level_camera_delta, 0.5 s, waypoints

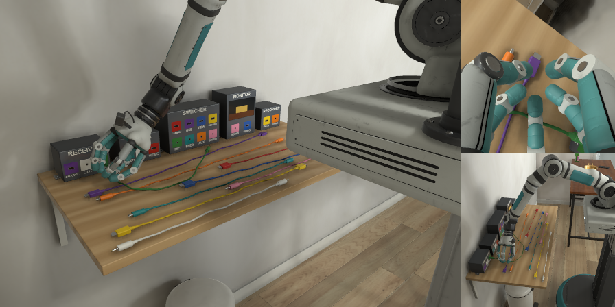R -297 362 767, -56 71 -43, -41 22 88, 27, tips 0 -23 146, 24 -6 147, 7 16 147, -17 16 147, -22 -5 147. Base. Camera 1336, 0 38 93, 100 -1 0

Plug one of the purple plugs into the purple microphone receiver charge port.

R508501513500495500501t500501500i498500500m504501500r502501500l500499499 B500500500
